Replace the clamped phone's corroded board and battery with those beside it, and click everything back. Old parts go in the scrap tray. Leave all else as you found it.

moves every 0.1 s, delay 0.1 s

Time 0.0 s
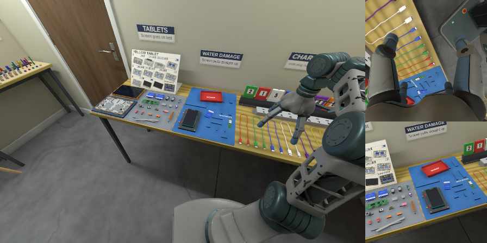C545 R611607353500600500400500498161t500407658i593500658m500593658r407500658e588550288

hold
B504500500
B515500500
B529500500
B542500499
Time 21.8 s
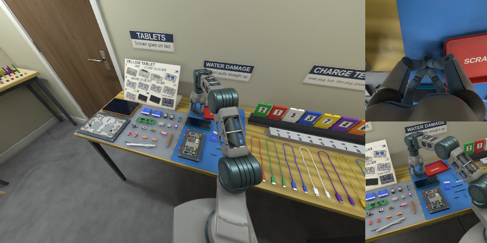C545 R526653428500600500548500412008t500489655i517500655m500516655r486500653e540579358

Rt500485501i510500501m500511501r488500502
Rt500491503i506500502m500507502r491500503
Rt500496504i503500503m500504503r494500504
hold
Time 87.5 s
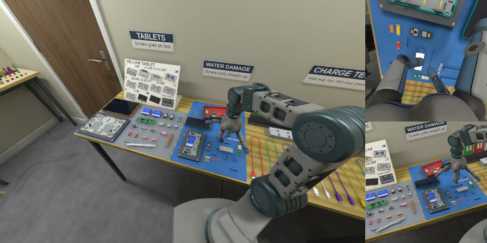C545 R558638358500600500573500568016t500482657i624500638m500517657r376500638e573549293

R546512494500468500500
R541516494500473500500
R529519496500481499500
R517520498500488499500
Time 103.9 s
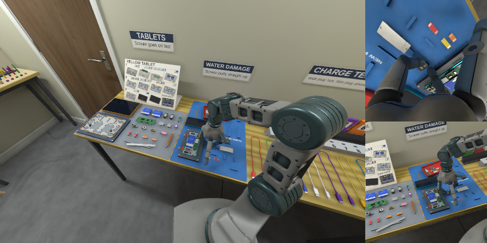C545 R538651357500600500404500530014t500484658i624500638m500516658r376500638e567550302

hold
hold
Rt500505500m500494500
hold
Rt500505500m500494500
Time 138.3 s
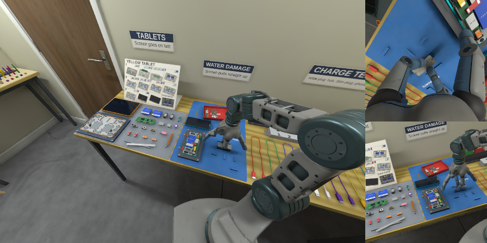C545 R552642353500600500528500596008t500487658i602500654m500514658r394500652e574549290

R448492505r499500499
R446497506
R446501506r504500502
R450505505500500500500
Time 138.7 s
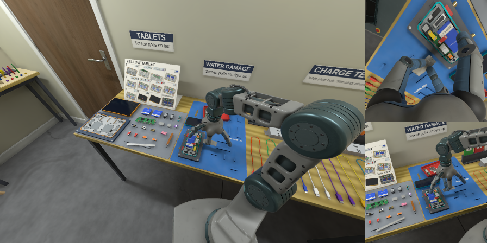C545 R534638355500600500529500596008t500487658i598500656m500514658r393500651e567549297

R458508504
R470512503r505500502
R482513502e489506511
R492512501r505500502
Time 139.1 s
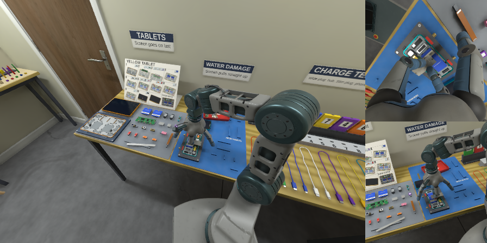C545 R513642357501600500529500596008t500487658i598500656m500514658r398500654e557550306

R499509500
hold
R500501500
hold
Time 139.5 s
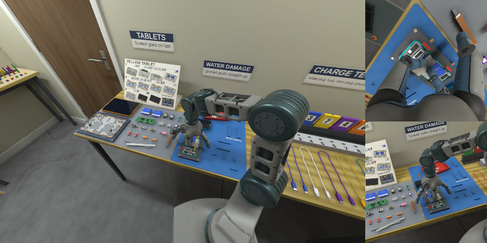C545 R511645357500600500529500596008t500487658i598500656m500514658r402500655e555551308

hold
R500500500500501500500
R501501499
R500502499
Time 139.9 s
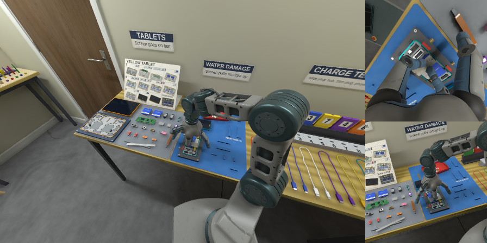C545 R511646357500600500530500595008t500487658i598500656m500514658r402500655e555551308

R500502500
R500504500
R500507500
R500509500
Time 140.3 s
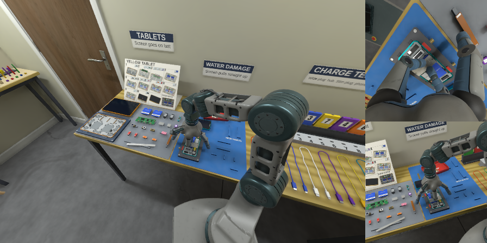C545 R511647357500600500530500595008t500487658i598500656m500514658r402500655e555552308

R500512500
R500513502
R501514502499499499500
R500514500499500499500
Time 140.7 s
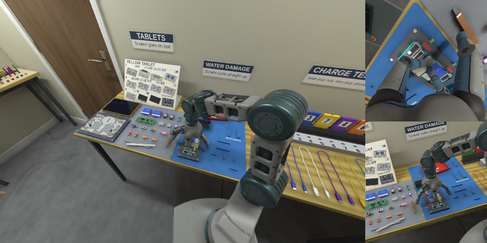C545 R511647358500600500530500595009t500487657i598500656m500514657r402500655e555552309

R499513497500502499500
R500509498
R500504500499499500500
R500502501
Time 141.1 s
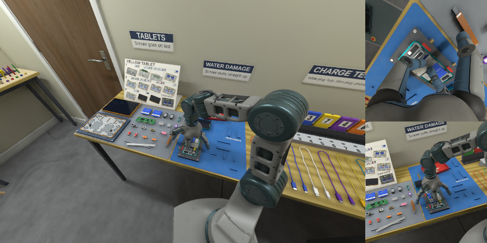C545 R511647357501600501531499595009t500487657i598500656m500515657r402500655e555551308

R500500501
hold
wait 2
R500500500t500508496i507500497m500488494r493500497
Rt500502498i517500490m500496497r482500490
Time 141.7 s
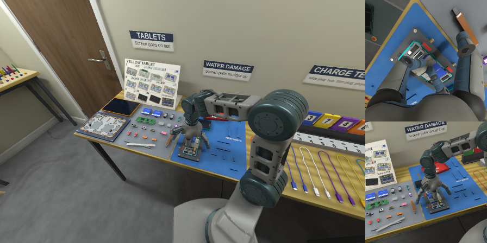C545 R511647357500600500530500595008t500487658i598500656m500514658r402500655e555552308

Rt500498500i520500487m500501500r479500487
Rt500497500i516500489m500502500r484500489
Ri513500489r489500491
Rr493500493
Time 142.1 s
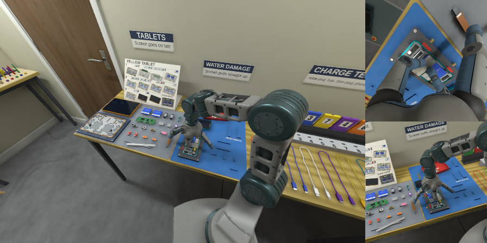C545 R511647357500600500530500595010t500485657i616500645m500514657r383500644e555552308

hold
R500499500
R500497500r499500499
R500495500r501500501
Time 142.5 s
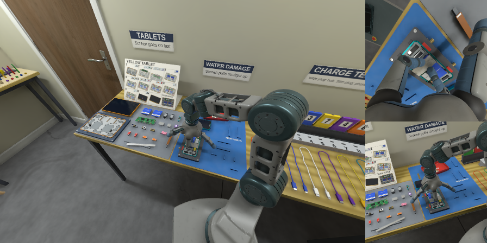C545 R511647357500600500530500595013t500484658i624500638m500516658r377500638e555552308

R500492500r501500502
R500491500r501500501
R500493500r499500499
hold
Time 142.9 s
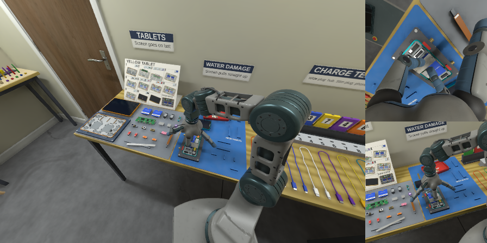C545 R511644357500600500530500595013t500484658i624500638m500516658r377500639e556551307

hold
hold
R501494506t500489500m500512500
R503489513t500479500m500522500
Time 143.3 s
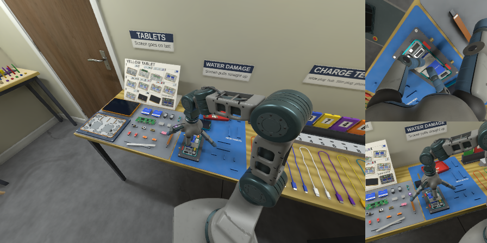C545 R511643357500600500530500595014t500483658i624500638m500516658r376500638e556551307

R506488525m500520500
R508489536
R509491546
R510494552500501500500
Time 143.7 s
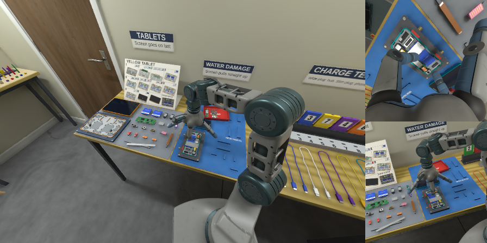C545 R514637369500600500530500595055t500463658i624500638m500537658r376500638e555552312

R511498554
R511501554
R511503554e491520538
R511505555e491524540
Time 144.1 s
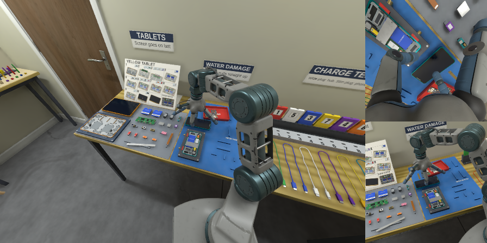C545 R519637392500600499531501595056t500463658i624500638m500538658r376500638e550557327

R512508555501501500500e490525541
R511511554e489527541
R509515549e489529538
R508519542e491531533
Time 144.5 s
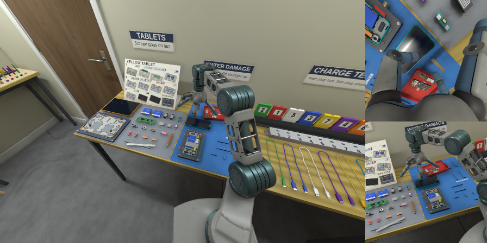C545 R524640415500600499532501595056t500463658i624500638m500538658r376500638e546569345

R505522530
R503523518
R501519508
R500513503
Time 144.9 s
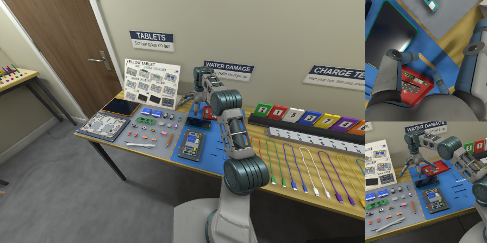C545 R526650426500600499532501595056t500463658i624500638m500538658r376500638e543580356

R499508500
R499505500
R500503500
hold
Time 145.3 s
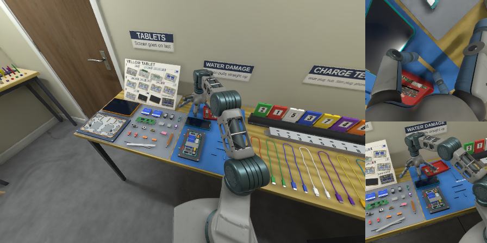C545 R526653427500600500532500595056t500463658i624500638m500537657r376500638e543581357

hold
Rt500505500m500495500
hold
Rt500505500
Rt500502499m500496499
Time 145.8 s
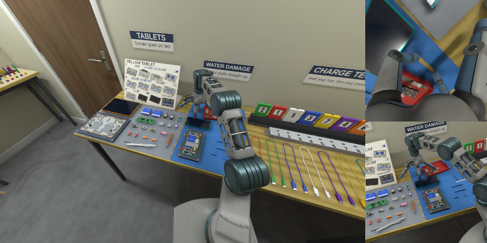C545 R526653427500600500532500595049t500467658i624500638m500534657r376500638e543581357

Rt500506498i498500502m500491497r502500502
Rt500510496i494500505m500485494r506500505
Rt500511496i493500506m500484494r507500506
Ri493500506r507500506
R500501499i493500505r507500505
R500499499i493500505r507500505
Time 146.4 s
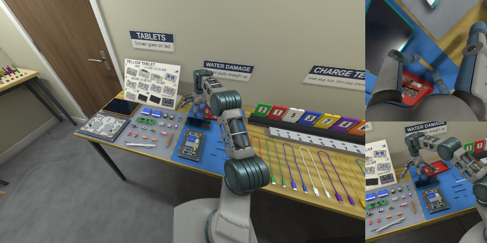C545 R526653427500600500532500595049t500467657i618500644m500534657r382500644e543581357

R500496500i493500505r507500505
R500492500i493500505r507500505
R500487497500498500500i493500505r507500505
R499481492500494500500
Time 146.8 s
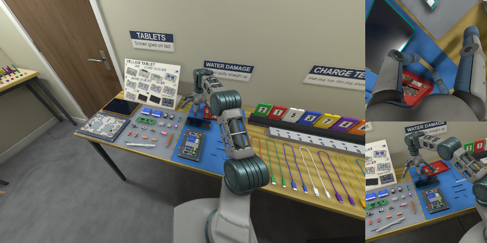C545 R526651427500600500532500595049t500467657i610500650m500534657r390500649e543580357

R498477482500486500500i498500501r502500501
R496478471500476500500i502500498r499500499
R494482460500467500500
R493486452499461500500i499500501r501500501
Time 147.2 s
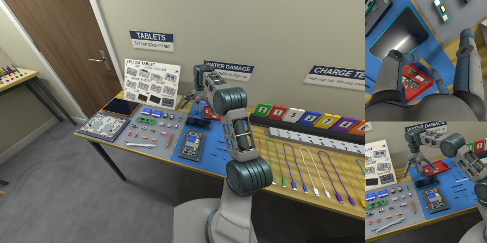C545 R525643419500600500512500599048t500467657i605500652m500534657r395500652e545573350

R493490448499458500500i494500503r504500502e515477460
R493494448499457500500i495500503r503500502
R493498448499457500500i499500500r500500499
R492502448499457500500i498500501r501500500
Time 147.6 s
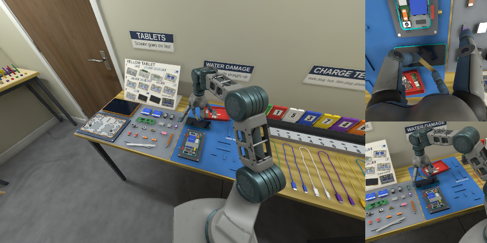C545 R522638398500600501453499588048t500467657i603500654m500534657r397500654e550563333

R493505450499460500500
R494508455499464500500i497500502r504500502
R495511466499472500500r505500502
R497513477499481500500
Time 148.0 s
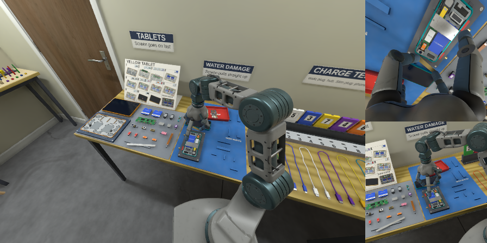C545 R519640377500600501412500547048t500467657i601500655m500534657r398500654e555556317

R498513488499490500500i501500499r504500502
R499511495499496500500
R500507499
Ri499500500
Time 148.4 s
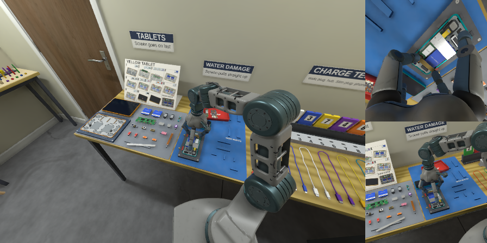C545 R518645371500600500405500530048t500467657i601500655m500534657r403500656e555555314

Ri497500501
hold
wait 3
R500501500
R500502500
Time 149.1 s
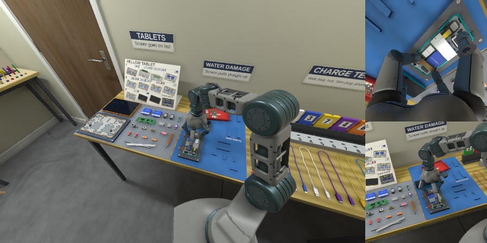C545 R518646371500600500405500530048t500467657i598500655m500534657r403500656e555555315

R500502500
R500502500
hold
hold
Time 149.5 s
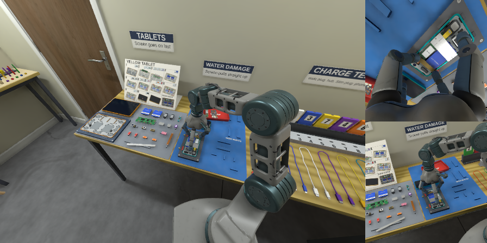C545 R518647371500600500405500530048t500467657i598500655m500534657r403500656e555556315

hold
Rt500509497i502500499m500485495r497500498
Rt500504498i512500494m500493497r487500493
Rt500497500i522500486m500501500r481500488
Rt500495500i517500489m500504500r481500488
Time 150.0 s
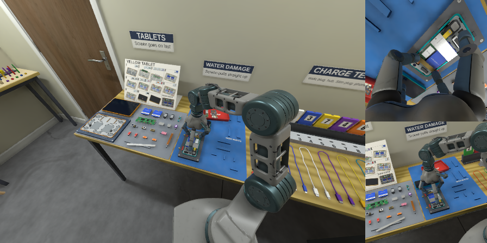C545 R518647371500600500405500530049t500467657i604500653m500534657r396500653e555556315

Rt500495501i514500490r486500490
Ri509500492r490500492
R500501500t500499500r493500494
R500503500
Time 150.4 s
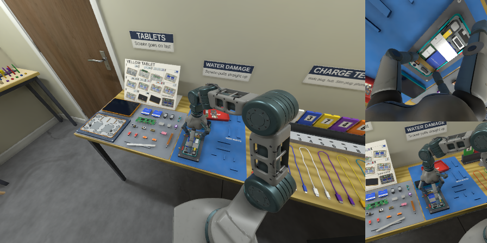C545 R518647371500600500405500530057t500462658i622500640m500538657r379500641e555556315

R499505500
R500508500
R500509501
R501510502
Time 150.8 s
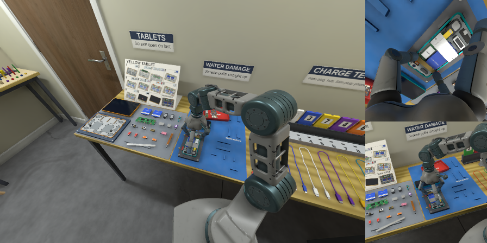C545 R518649371500600500405500530057t500462657i624500638m500538657r376500638e555556316

R500510501t500502500m500497500r501500501
R500510499t500506499i497500503m500491498r504500504
R500507498t500510497i493500506m500485496r507500506
R500501499i493500506r507500506
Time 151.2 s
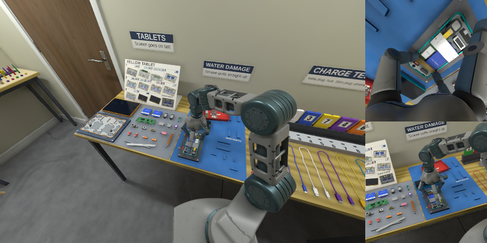C545 R518649371500600501405500530056t500462657i623500639m500537656r378500640e555556316

R501495500i493500506r507500505
R501488501t500506499i493500505m500490497r507500505
R501486501t500504499i493500505m500492497r507500505
R500492500t500493503i509500492m500509503r491500492
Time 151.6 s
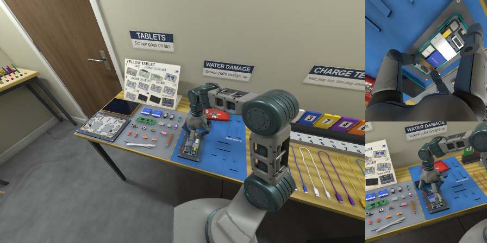C545 R518645371500600500405500530038t500470654i614500647m500527654r386500646e555555315

Ri511500491r489500491
hold
hold
R501495503500505500500t500489500i502500498m500512500
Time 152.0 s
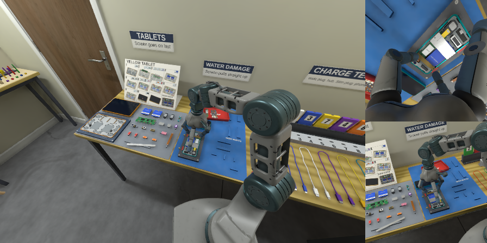C545 R518644371500600500405500530056t500462658i623500639m500537657r377500639e555555314

R502490508500513500500t500487500m500513500
R504490516500524500500
R506493522500535500500e499507512
R508496528500544500500
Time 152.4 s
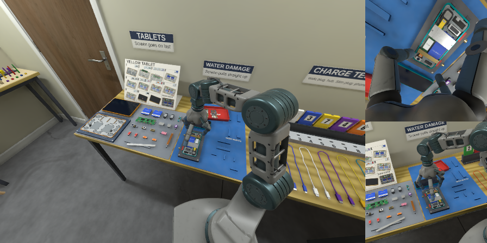C545 R519641376500600500415500553080t500450658i624500638m500549657r376500638e555555316

R510498531500550500500
R508503533500552500500
R508507532501552500500
R509510529501548500500
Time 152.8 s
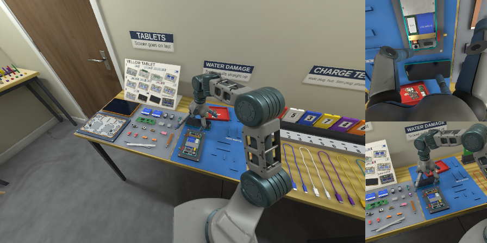C545 R523641389500600499473501596082t500449658i624500638m500550657r376500638e554559325

R508513525500541500500
R505517518500529500500
R502518511501517500500
R501511505501508500500
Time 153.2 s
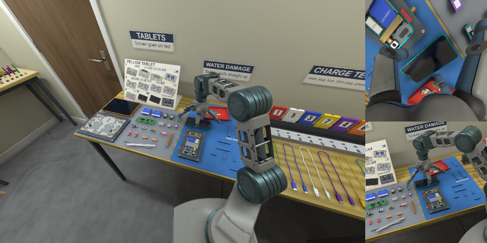C545 R526647398500600499526501597082t500449658i624500638m500550657r376500638e552563333

R501504501
hold
hold
R500503500
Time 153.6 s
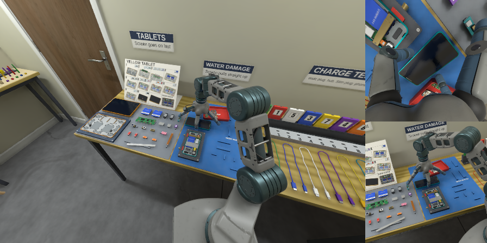C545 R526649399500600500530500595082t500449658i624500638m500550657r376500638e551564335

R500505500
R500506499
R500505499
R500504500
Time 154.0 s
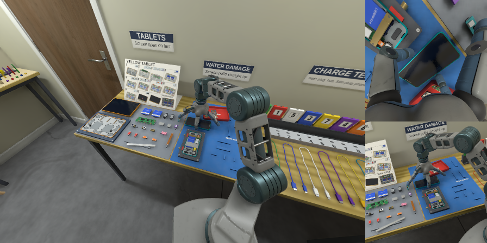C545 R526651399500600500530500595082t500449658i624500638m500550657r376500638e551564335

R500503500
R500502500
hold
hold
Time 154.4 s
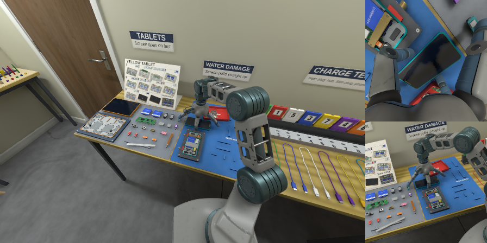C545 R526652399500600500530500595082t500449658i624500638m500550657r376500638e551564335

hold
Rt500505500m500495500
hold
Rt500505500m500495500
Rt500501500m500499500
Rt500505499i498500502m500492499r502500502
Rt500509498i494500506m500486497r506500505
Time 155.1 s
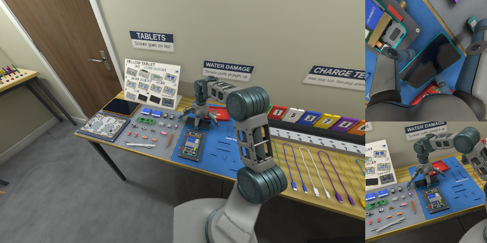C545 R526652399500600500530500595076t500453658i624500638m500548658r376500638e551564335

Rt500511497m500483496r507500506
Ri493500506r507500505
Rt500511498i493500505m500482496r507500505
Ri493500505r507500505
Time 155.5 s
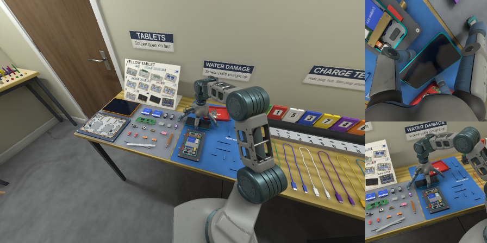C545 R526652399500600500530500595073t500455657i617500644m500546658r384500644e551564335

R500499500i493500505r507500505
R500498500i493500505r507500505
R500495500i493500505r507500504
R500492500i494500504r507500504
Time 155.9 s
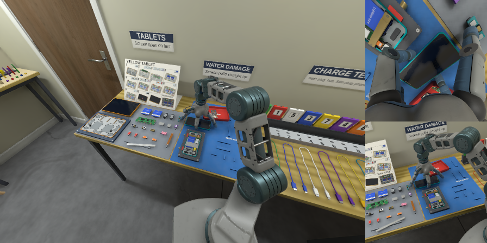C545 R526652399500600500530500595073t500455657i609500650m500546658r392500650e551564335

R499487498500497500500i497500502r508500504e502499496
R498481493500492500500e504496490
R496479484500482500500i501500499r506500503
R493481474500470500500
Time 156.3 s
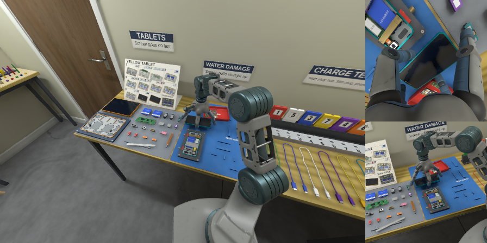C545 R525645397500600500521500598073t500455657i605500653m500546658r399500654e552563333

R490485466500460500500
R488489459500453500500i497500501
R487494456499449500500
R487499455499447500500i495500502
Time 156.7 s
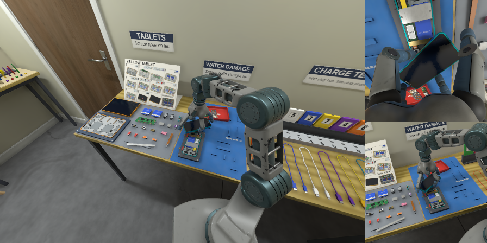C545 R521640382500600501461499592073t500455657i604500652m500546658r402500655e554557322

R489504457499450500500i494500503
R490508462500455500500
R492511471500465500500
R494514480499477500500
